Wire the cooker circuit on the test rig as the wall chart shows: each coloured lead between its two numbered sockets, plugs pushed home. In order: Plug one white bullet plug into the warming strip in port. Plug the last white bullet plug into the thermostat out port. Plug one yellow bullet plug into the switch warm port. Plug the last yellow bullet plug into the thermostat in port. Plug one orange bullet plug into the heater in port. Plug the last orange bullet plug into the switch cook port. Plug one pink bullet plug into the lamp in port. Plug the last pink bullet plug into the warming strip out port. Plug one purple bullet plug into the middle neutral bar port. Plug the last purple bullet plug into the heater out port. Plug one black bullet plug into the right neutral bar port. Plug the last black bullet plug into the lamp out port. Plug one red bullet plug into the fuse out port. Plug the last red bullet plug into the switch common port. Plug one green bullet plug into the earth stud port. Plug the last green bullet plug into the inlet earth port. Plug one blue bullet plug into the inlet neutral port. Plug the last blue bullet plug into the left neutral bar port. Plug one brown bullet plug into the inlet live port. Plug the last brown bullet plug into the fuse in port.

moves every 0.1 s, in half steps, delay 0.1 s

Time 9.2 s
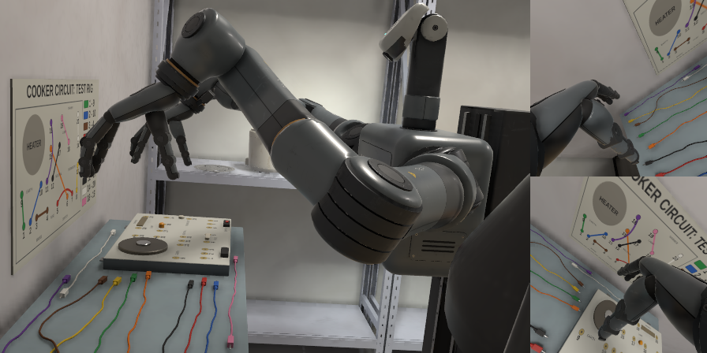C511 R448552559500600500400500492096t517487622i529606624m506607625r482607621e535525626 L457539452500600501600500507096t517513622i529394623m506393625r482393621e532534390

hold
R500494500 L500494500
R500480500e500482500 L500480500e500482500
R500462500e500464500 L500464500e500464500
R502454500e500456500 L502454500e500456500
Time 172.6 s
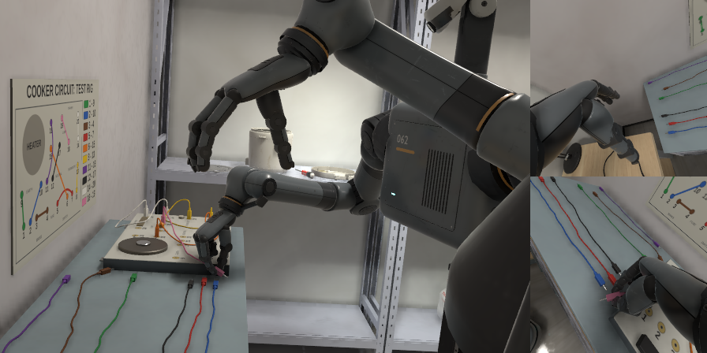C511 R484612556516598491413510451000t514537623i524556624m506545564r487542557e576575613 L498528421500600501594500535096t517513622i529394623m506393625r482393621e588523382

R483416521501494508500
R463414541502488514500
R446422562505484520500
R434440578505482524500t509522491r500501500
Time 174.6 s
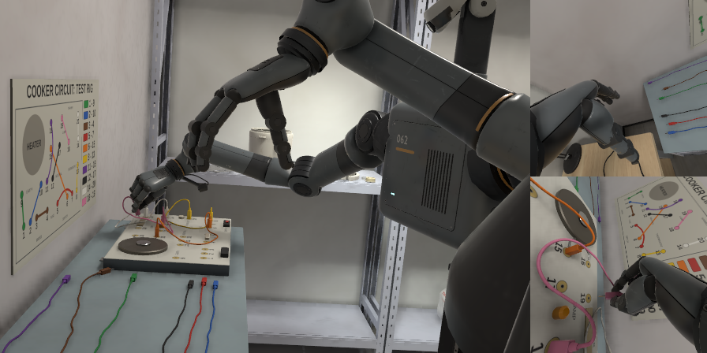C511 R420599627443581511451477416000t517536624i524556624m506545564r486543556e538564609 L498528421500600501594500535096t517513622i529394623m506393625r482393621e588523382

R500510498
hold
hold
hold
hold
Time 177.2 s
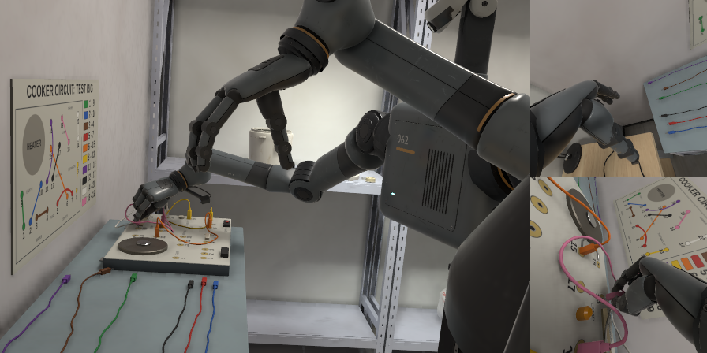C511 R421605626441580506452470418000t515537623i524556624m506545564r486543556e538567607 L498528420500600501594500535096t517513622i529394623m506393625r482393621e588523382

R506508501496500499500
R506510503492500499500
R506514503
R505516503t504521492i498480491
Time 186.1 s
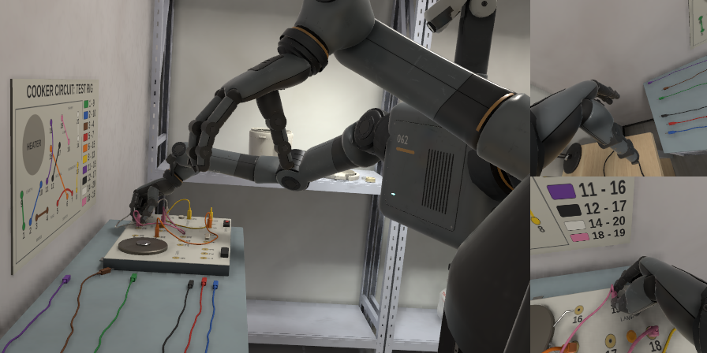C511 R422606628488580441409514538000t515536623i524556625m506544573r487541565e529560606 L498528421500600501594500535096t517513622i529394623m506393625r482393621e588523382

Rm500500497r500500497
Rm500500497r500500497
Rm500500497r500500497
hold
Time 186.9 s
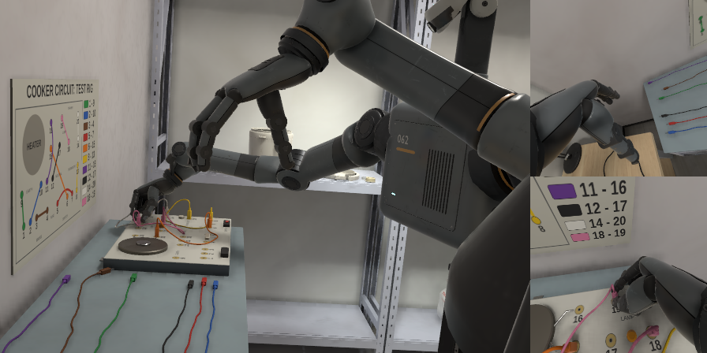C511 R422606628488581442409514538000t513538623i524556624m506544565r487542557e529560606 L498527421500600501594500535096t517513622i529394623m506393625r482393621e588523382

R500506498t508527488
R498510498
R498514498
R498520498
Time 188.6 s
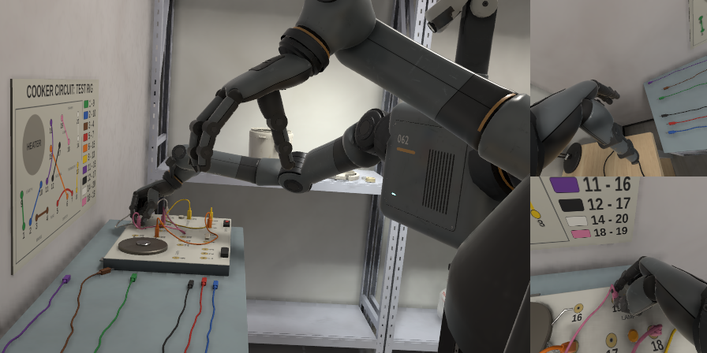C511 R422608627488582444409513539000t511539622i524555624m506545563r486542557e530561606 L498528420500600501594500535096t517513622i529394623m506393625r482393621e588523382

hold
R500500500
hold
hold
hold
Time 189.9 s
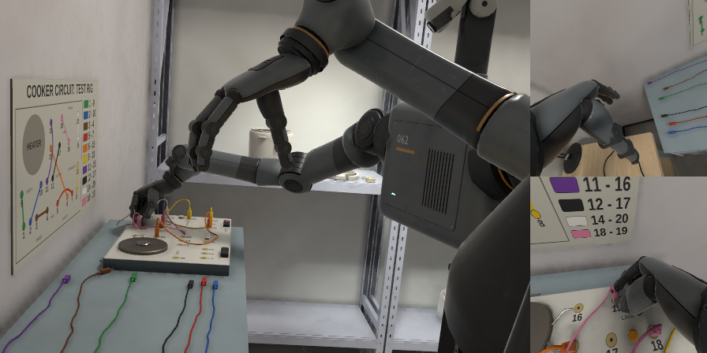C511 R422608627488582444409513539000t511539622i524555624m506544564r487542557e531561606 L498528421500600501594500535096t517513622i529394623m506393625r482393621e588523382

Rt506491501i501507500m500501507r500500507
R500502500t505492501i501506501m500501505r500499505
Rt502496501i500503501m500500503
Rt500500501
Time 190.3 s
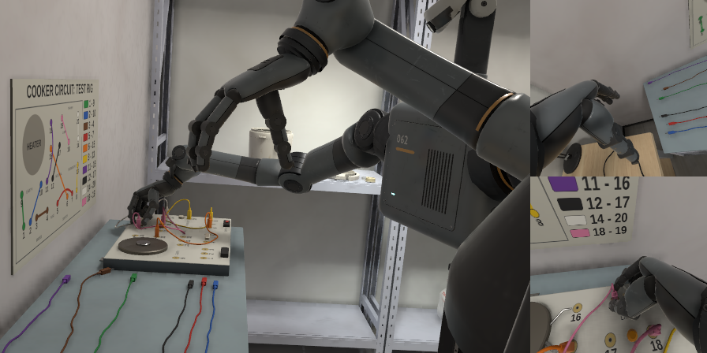C511 R422608628488582444409513539008t518529623i525563625m506544574r487541566e531561606 L498528421500600501594500535096t517513622i529394623m506393625r482393621e588523382

R500492500t499501500i500499500
R500472502
R500450498502500498500
R495430478511498494500
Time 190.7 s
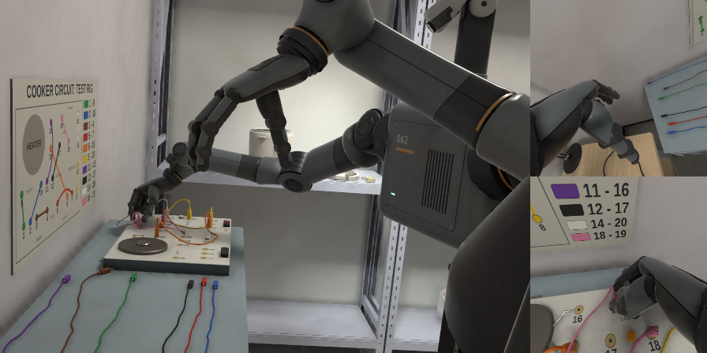C511 R422604628488582444409513539007t517530624i525563625m506544575r487540566e531561606 L498528421500600501594500535096t517513622i529394623m506393625r482393621e588523382

R489422451523496489500
R480434416532492484500
R473454393534490481500
R469472379532488482500
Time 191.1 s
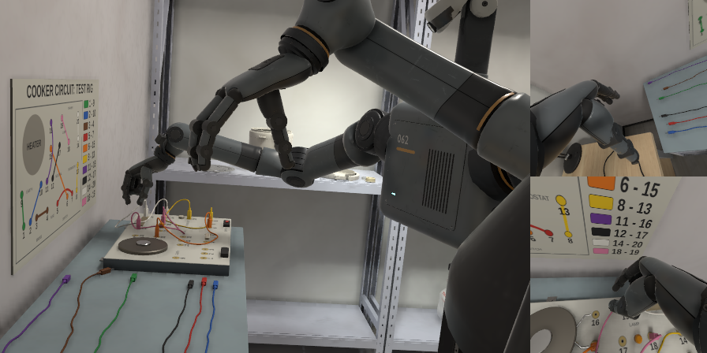C511 R419590615498592460408514538007t517530624i525563625m506544575r487540566e531558609 L498527421500600501594500535096t517513622i529394623m506393625r482393621e588523382

R469484377530486482500
R471492375528486486500
R471496373527486492500
R473500373530486498500
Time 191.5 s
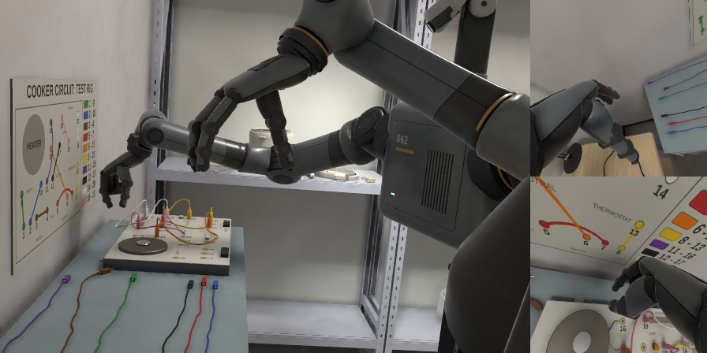C511 R414587589511598483407516532007t517530624i525563625m506544575r487540566e521555601 L498528421500600501594500535096t517513622i529394623m506393625r482393621e588523382

R475504374533486504500
R477510376535486507500
R478514380538488511500
R478522386540490513500
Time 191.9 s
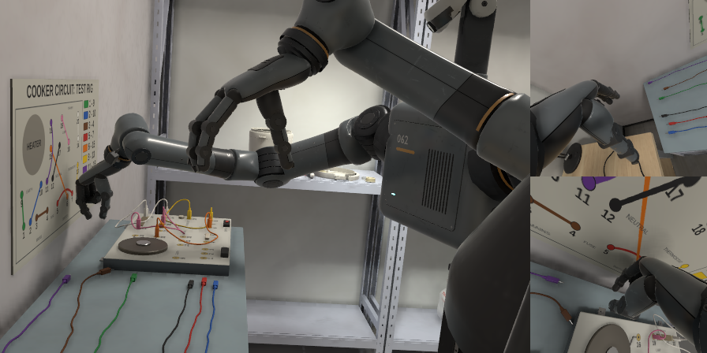C511 R409588563508599509404506526007t517530624i525563625m506544575r487540566e512556588 L498528421500600501594500535096t517513622i529394623m506393625r482393621e588523382

R481530392544494512500
R482542399548496512500
R484554413548498510500
R487566435545498506500
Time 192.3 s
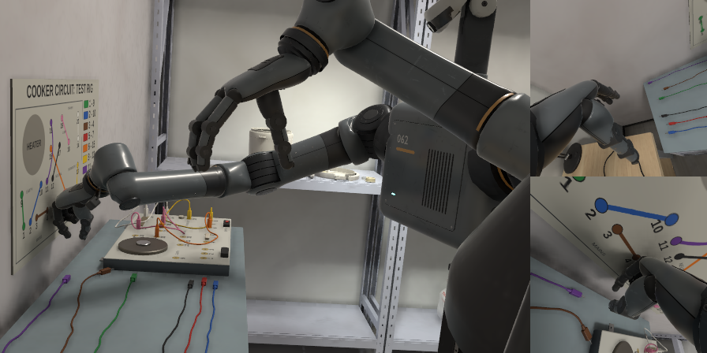C511 R404596541499591542403489521007t517530624i525563625m506544575r487540566e506557569 L498528421500600501594500535096t517513622i529394623m506393625r482393621e588523382

R490570459539500505500
R496564484523500503500
R500550500
R501530506500500500500
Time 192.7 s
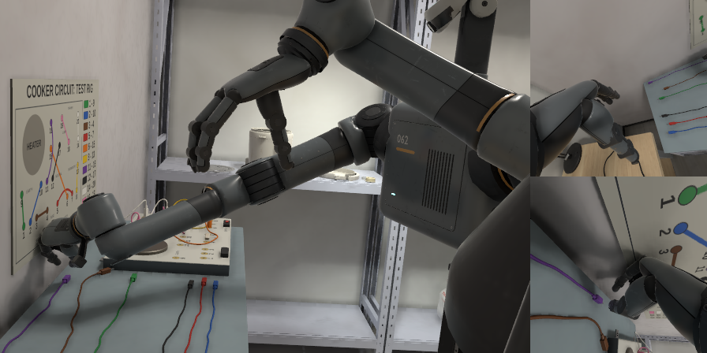C511 R403609533496578562403482517007t517530624i525562625m506544575r487540566e505558546 L498528420500600501594500535096t517513622i529394623m506393625r482393621e588523382

hold
hold
R500502500
hold
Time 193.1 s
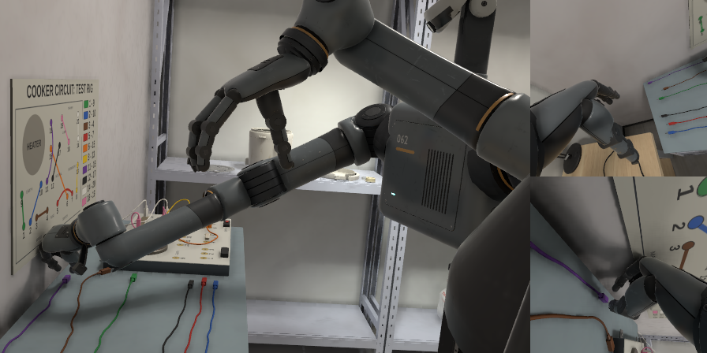C511 R403611534496578562403482517007t517530624i525562625m506544575r487540566e506559544 L498528421500600501594500535096t517513622i529394623m506393625r482393621e588523382

R500500500
R500502500
R500510500
R502518500
R502520500
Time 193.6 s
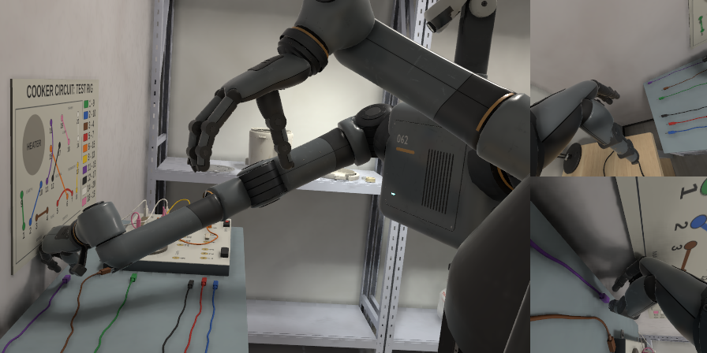C511 R402612534496579562403482517007t517530624i525562625m506544575r487540566e506559543 L498528421500600501594500535096t517513622i529394623m506393625r482393621e588523382

R500520500
R500516498
R500512498
hold
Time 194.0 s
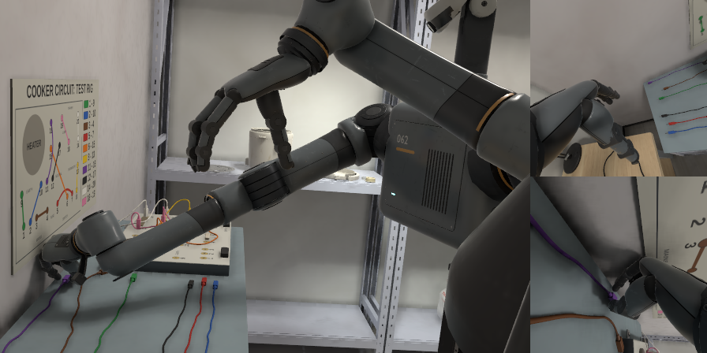C511 R403616534496579562403482517007t517530624i525562625m506544575r487540566e507559539 L498528421500600501594500535096t517513622i529394623m506393625r482393621e588523382

Rt501500500
hold
R500504502t502500500
hold
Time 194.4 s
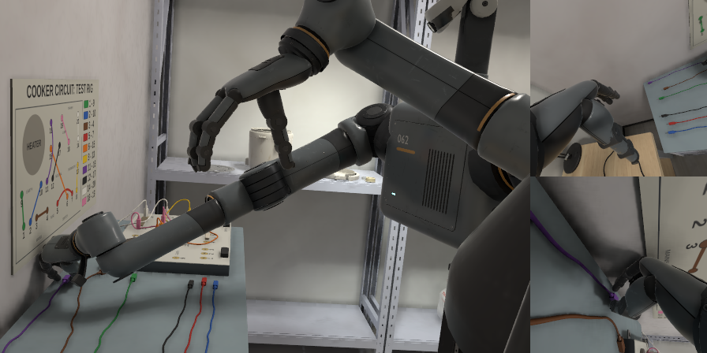C511 R403617533496578562403482517007t515530623i525562625m506544575r487540566e507559538 L498527421500600501594500535096t517513622i529394623m506393625r482393621e588523382

hold
Rt502502501i500496500
R498506502t501504501i499495500
Rt501505500i499494500
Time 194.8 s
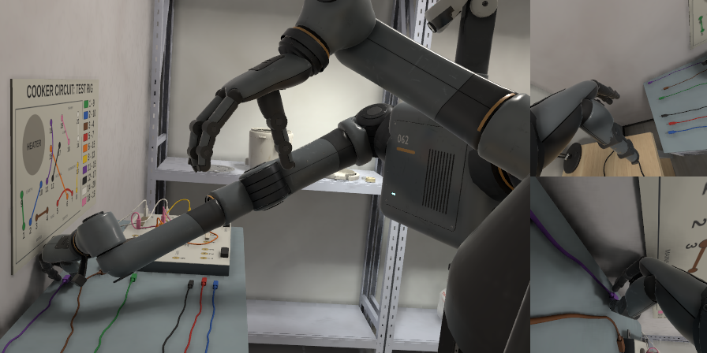C511 R403617533496579562403482517006t516531623i525562625m506544575r487540566e507559538 L498527421500600501594500535096t517513622i529394623m506393625r482393621e588523382

Rt501507500i499494500
Rt501507499i499493499
Rt501504499i499494498
Rt502513495i499486493m500500498r500500498
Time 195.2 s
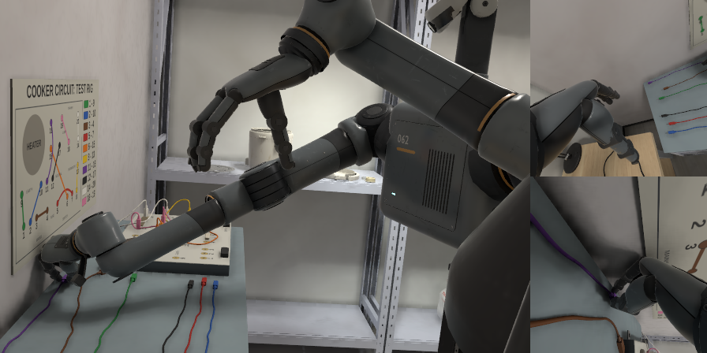C511 R402616533495578562403481517000t516535624i524558626m506544575r487540566e507559537 L498527421500600501594500535096t517513622i529394623m506393625r482393621e588523382

Rt503521492i498477489m500500497r500500497
R503504504t504522491i498475488m500500497r500500497
R503480506i498475488m500500497r500500497
R501450510500500500500m500500497r500500497
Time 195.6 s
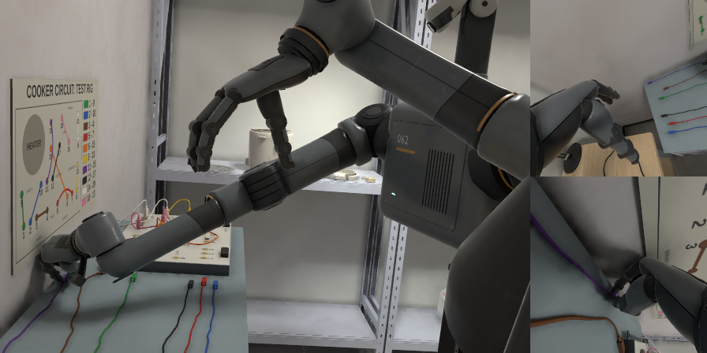C511 R403616534496579562403481517000t513538623i524556625m506544572r487541563e507559538 L498528420500600501594500535096t517513622i529394623m506393625r482393621e588523382

R503422526t508521492m500500497r500500497e484490589
R510408543m500500497r500500497
R513404565
R515410583t509521491m500500497r500501498
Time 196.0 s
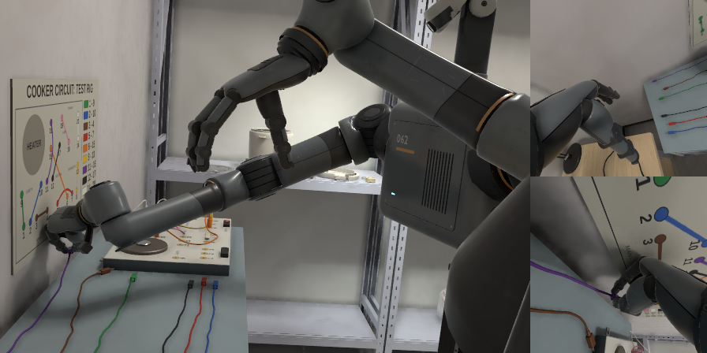C511 R404599540495579562403481516000t512538623i524555625m506544568r487541559e505558556 L498528421500600501594500535096t517513622i529394623m506393625r482393621e588523382

R517436607
R516464621496500499500m500500497r500501498
R514486619480494499500
R511494612461488497500e552486612
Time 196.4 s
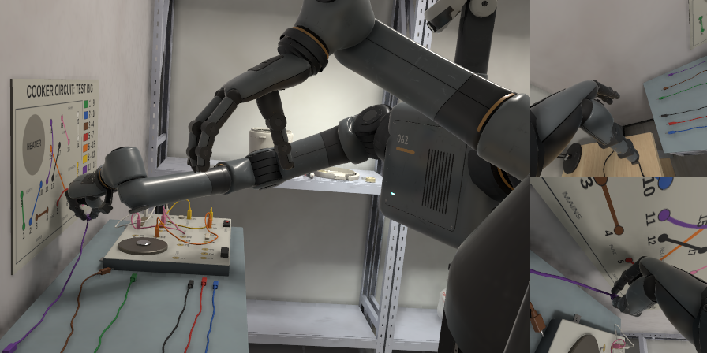C511 R407588563495581559403482516000t513538622i524555625m506544564r487542557e508556578 L498528420500600501594500535096t517513622i529394623m506393625r482393621e588523382

R508496600451486495500e550478598
R508496592446486489500
R514496587447488485500t510522492m500501500r500501500
R522494584449490483500
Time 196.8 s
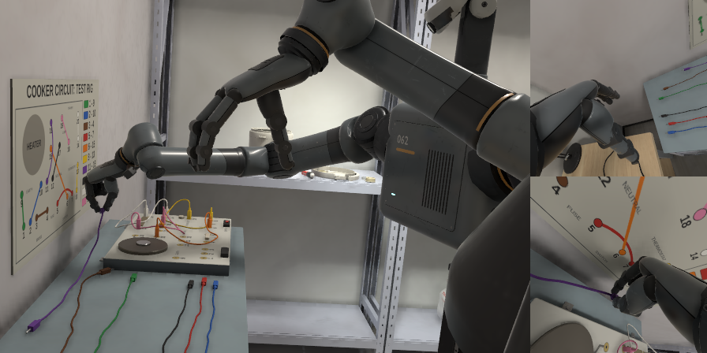C511 R408588584496597526401493511000t513538622i524555625m506544564r487542557e518552599 L498527421500600501594500535096t517513622i529394623m506393625r482393621e588523382

R541494577451490478500
R562492570451492478500
R584490555451492484500
R602492541454492488500
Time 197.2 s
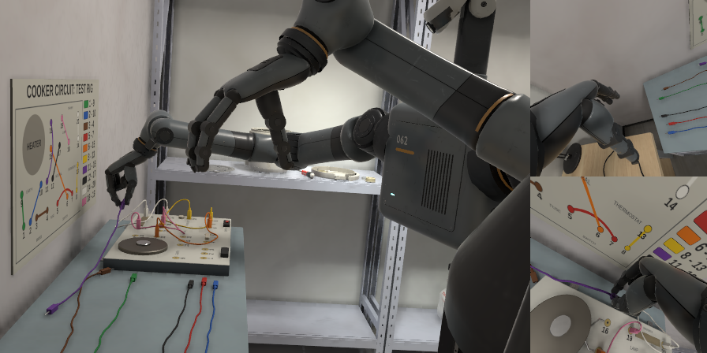C511 R419587598510599490401510503000t514537623i524555625m506545564r486543557e526548609 L498528421500600501594500535096t517513622i529394623m506393625r482393621e588523382

R611496527453492492500
R610504519451492495500
R603518514451492493500
R592534510452490490500
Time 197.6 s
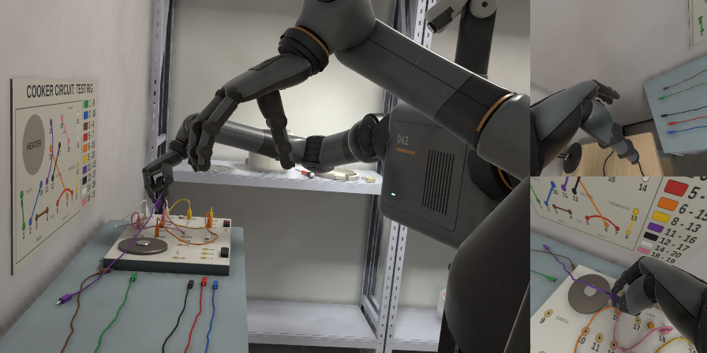C511 R442586604515589457401514493000t514537623i524555625m506545564r486543557e545550620 L498527421500600501594500535096t517513622i529394623m506393625r482393621e588523382

R570554507460490489500
R545568504470492490500
R524566501483496492500
R510550499t509517494i499483493m500500499
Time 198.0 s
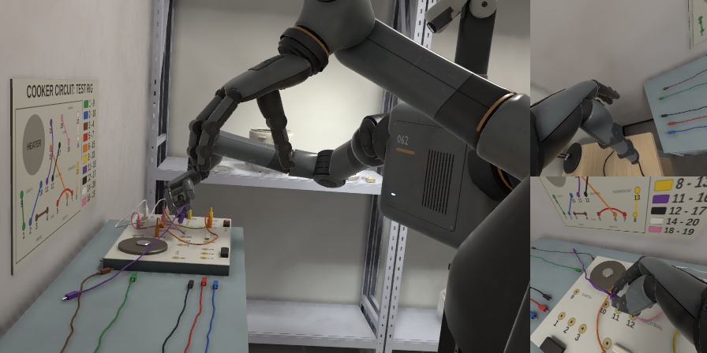C511 R455597605523574437403516483000t514537623i524555625m506545564r486543557e554559620 L498527421500600501594500535096t517513622i529394623m506393625r482393621e588523382

R504528497t509514495i499485494
R502510500t508511497i499488496
Ri499487495
Rt504511497
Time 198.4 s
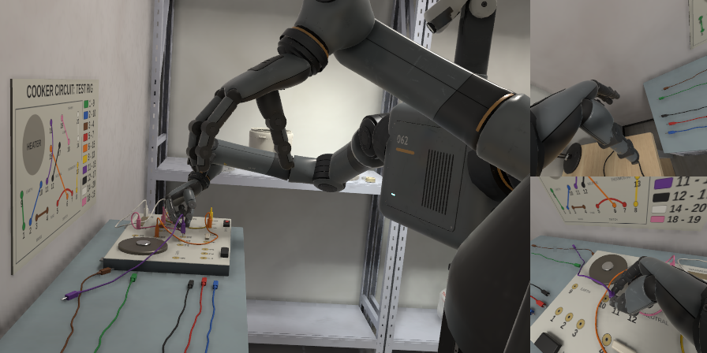C511 R456602604524573436403517483000t519536624i524557626m506545563r486543557e554562618 L498528421500600501594500535096t517513622i529394623m506393625r482393621e588523382

Rt502512496
hold
hold
hold
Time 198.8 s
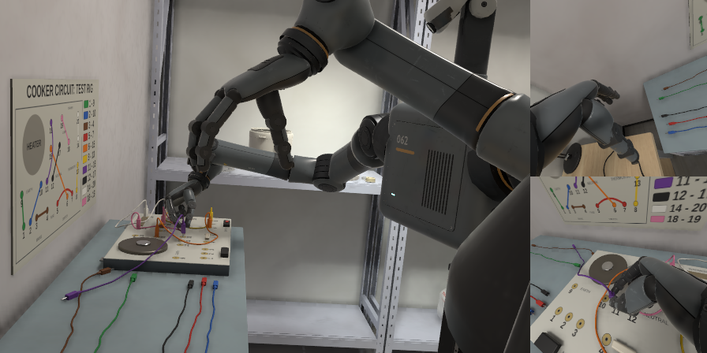C511 R456602604524573436403517483000t518535624i524556625m506545563r486543557e554562618 L498528421500600501594500535096t517513622i529394623m506393625r482393621e588523382

R500502502497500506500
R501506504496500513500
R501506506494500515500
R501504506494500513500
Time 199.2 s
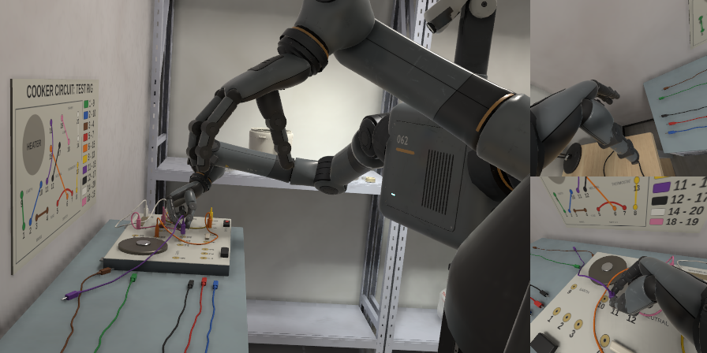C511 R456602605520573435402511482000t518535624i524556625m506545563r486543557e555563618 L498528421500600501594500535096t517513622i529394623m506393625r482393621e588523382

R500508502
R500510500
R498510498t502512496i499488495
R500510500
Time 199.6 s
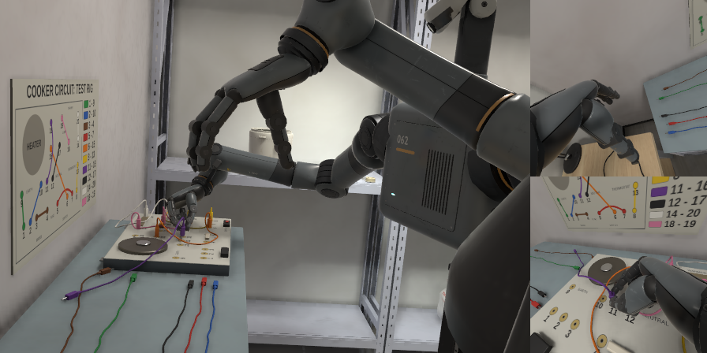C511 R456604605517572433402506482000t518535624i524556625m506545563r486543557e556565617 L498528421500600501594500535096t517513622i529394623m506393625r482393621e588523382

hold
hold
Rt502514495i499486494
Rt501512497i499488496
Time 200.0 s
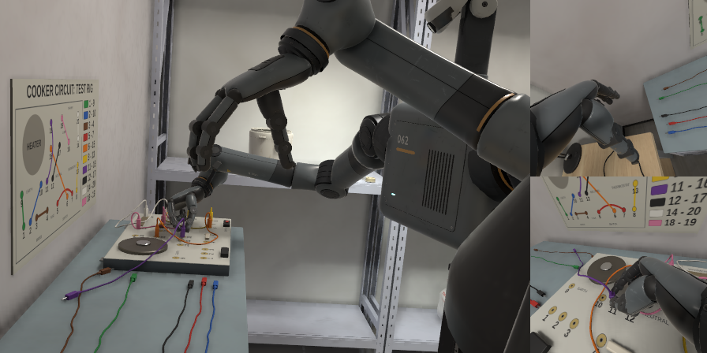C511 R456605605517572433402506482000t518535624i524556625m506545563r486543557e556566617 L498527421500600501594500535096t517513622i529394623m506393625r482393621e588523382

R498502500t502516495i499485494m500500501
R496504503t503521493i498480491
R496508503502500498500t504523491i498477489
R498512502t504526489i498474487
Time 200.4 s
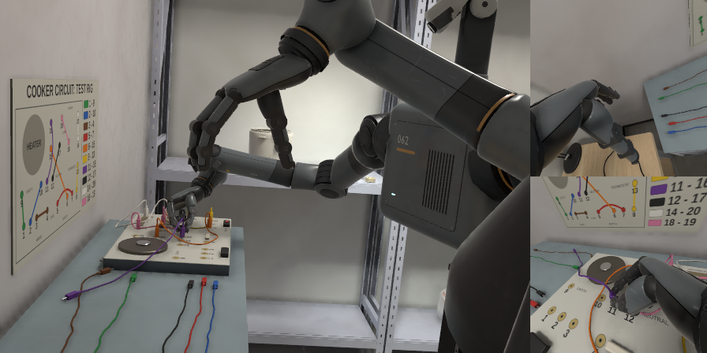C511 R455605606517572433402507482000t516536624i524556625m506545564r486543557e555566617 L498527421500600501594500535096t517513622i529394623m506393625r482393621e588523382

R498516500t505528488i498472485
R500520498
R500518498
R500522498t506527488
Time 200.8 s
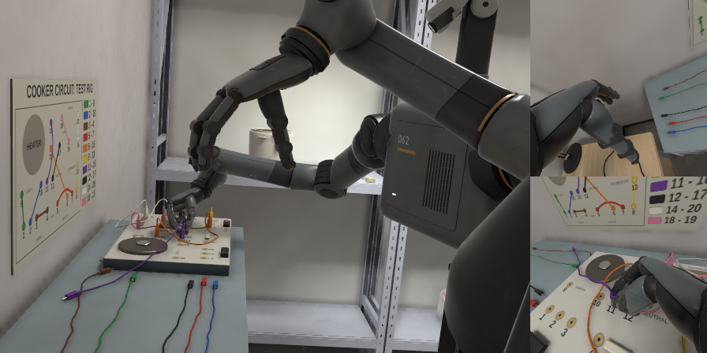C511 R455606606517573433402507482000t515537623i524556625m506545564r486543557e555566616 L498527421499600501594500535096t517513622i529394623m506393625r482393621e588523382

R499524496
R499526496
R500524498
R500522498
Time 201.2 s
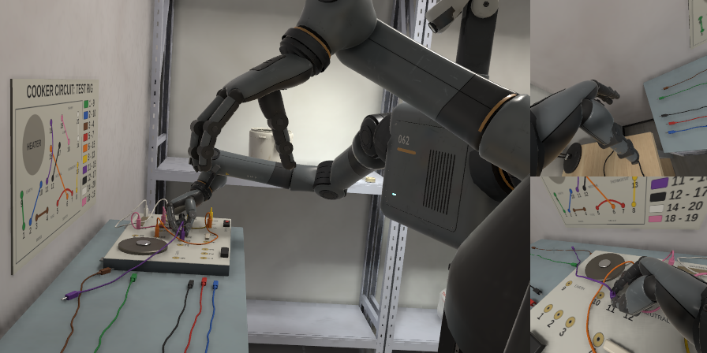C511 R455608606517573433402507482000t515537623i524556625m506545564r486543557e554566616 L498527420499600501594500535096t517513622i529394623m506393625r482393621e588523382

R502524498
hold
hold
R500518498
R500512498
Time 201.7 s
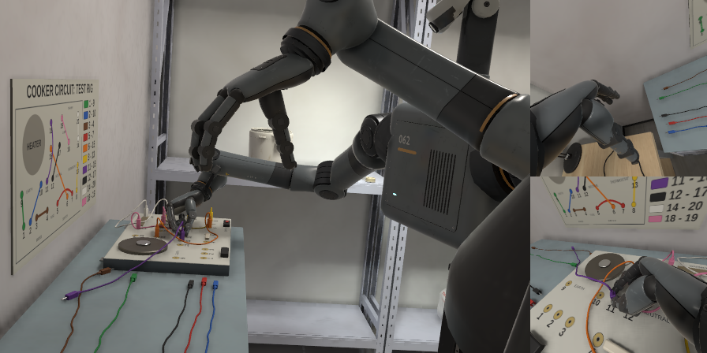C511 R455608606517573433402507482000t515537623i524556625m506545564r486543557e554567616 L499527420499600501594500535096t517513622i529394623m506393625r482393621e588523382

R500508500
R500504500
hold
hold
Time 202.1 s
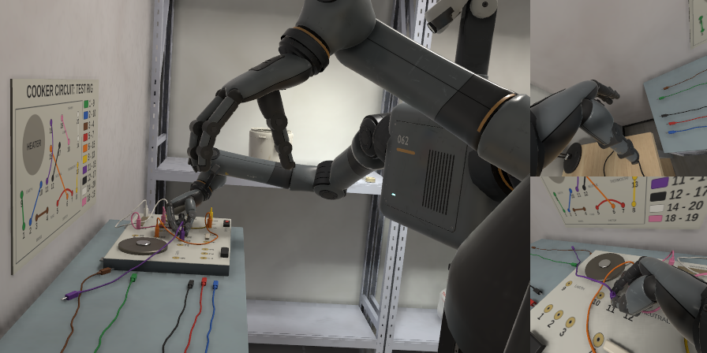C511 R455608606518573434402508482000t515537623i524556625m506545564r486543557e555566616 L498528420500600501594500535096t517513622i529394623m506393625r482393621e588523382

hold
R500500500
hold
R498502500
hold
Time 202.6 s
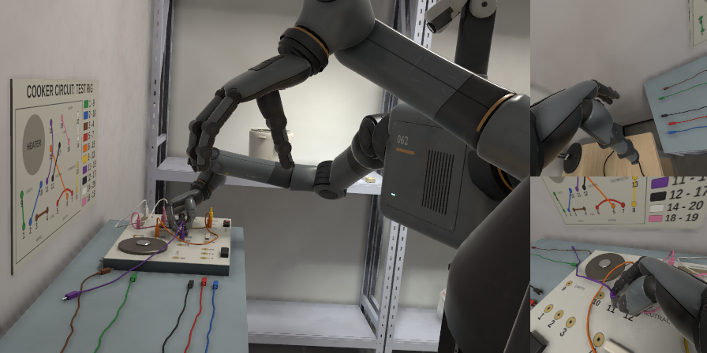C511 R455608606518573434402508482000t514537623i524556625m506545564r486543557e555566616 L498527421500600501594500535096t517513622i529394623m506393625r482393621e588523382

R500500500
hold
hold
hold
R500500500
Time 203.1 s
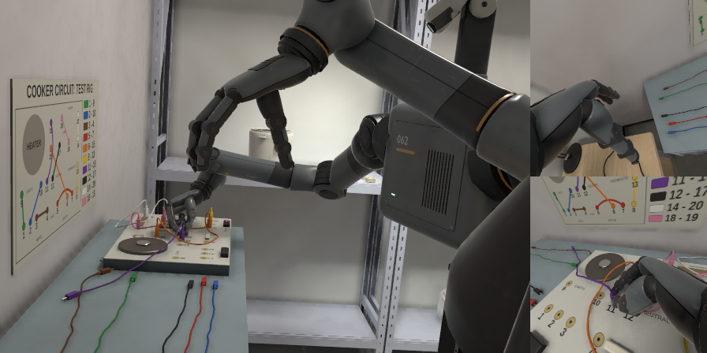C511 R455608606518573434402508482000t514537623i524556625m506545564r486543557e555566616 L498527421500600501594500535096t517513622i529394623m506393625r482393621e588523382

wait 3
Rt505522491i498476488
R500502500t502509498i499491497
R498504500t500499500i500501500
R498506500t500499500i500501500
Rt500499500i500501500
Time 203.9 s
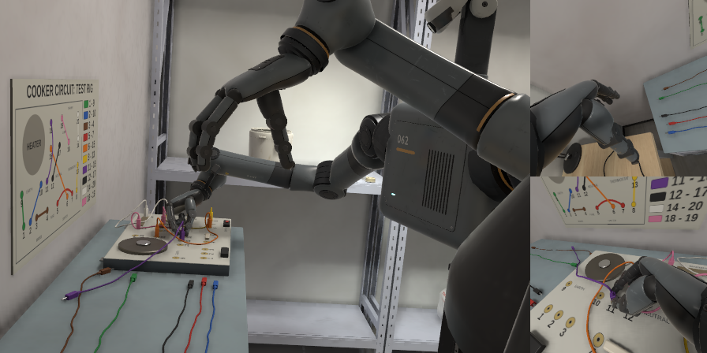C511 R455608606518573434402507482000t514536623i524558626m506545564r486543557e555566616 L498527421500600501594500535096t517513622i529394623m506393625r482393621e588523382

Rt500498500i500502500
Rt501495499i501505499m500500501r500500501
Rt502494500m500499505r500499505
Rt502497500m500500506r500499505
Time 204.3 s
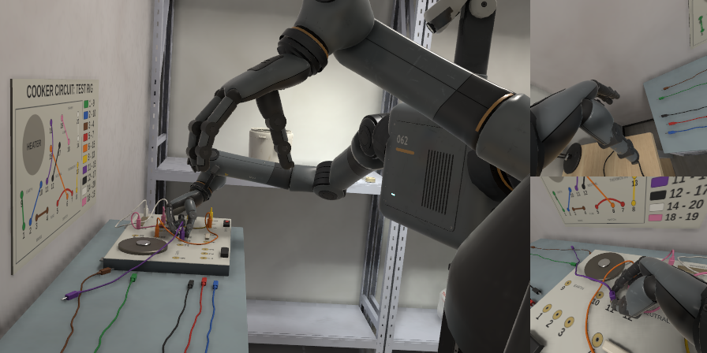C511 R455608606518573434402508482004t514532623i525561625m506545564r486543557e555567616 L498528421500600501594500535096t517513622i529394623m506393625r482393621e588523382

Rt502499501i500501500m500500506r500499505
Rm500500505r500499505
Rm500499505r500499504
R500496500r500499503
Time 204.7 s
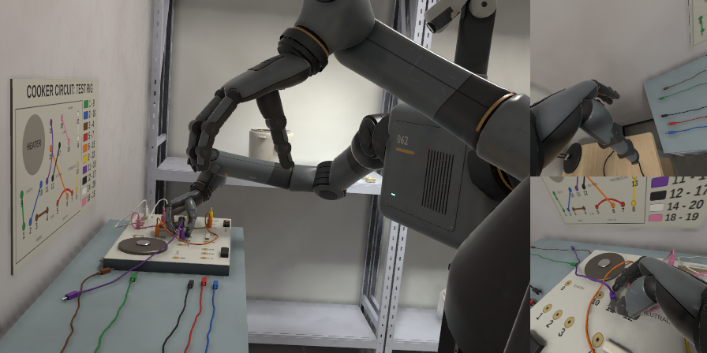C511 R455608606518573434402507482007t516530624i525563625m506544572r487541564e555567616 L498527421500600501594500535096t517513622i529394623m506393625r482393621e588523382

R500476500
R498452500
R488434485502508500500
R477426463504518499500
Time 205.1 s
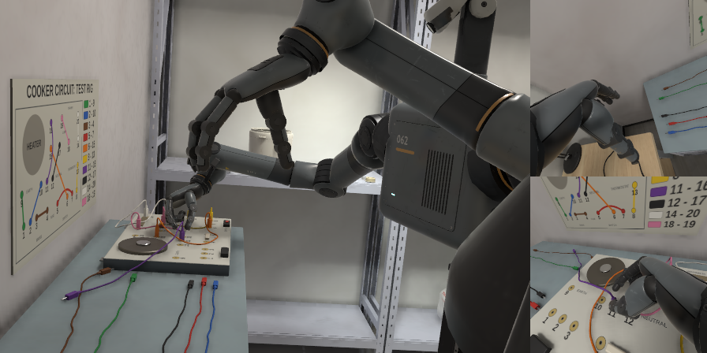C511 R454601605517573434402508483007t517530624i525563625m506544575r487540566e555565617 L498528421500600501594500535096t517513622i529394623m506393625r482393621e588523382

R464442430506526499500
R453466405508532497500
R449484392508534497500
R448496388508534499500
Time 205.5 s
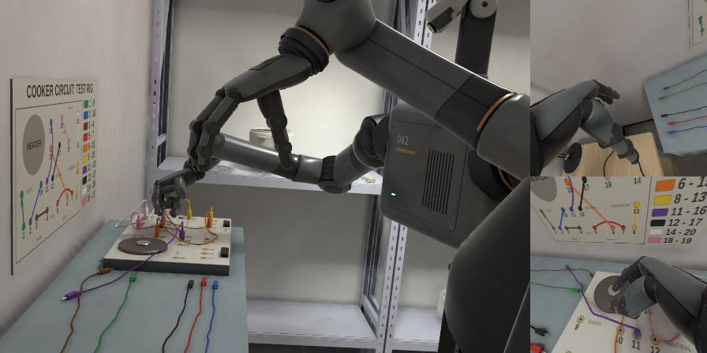C511 R446591589505576435401510504007t517530624i525563625m506544575r487540566e558563619 L498527421500600501594500535096t517513622i529394623m506393625r482393621e588523382

R450504386508534497500
R450508386506534497500
R448512386506534497500
R448516386507534495500
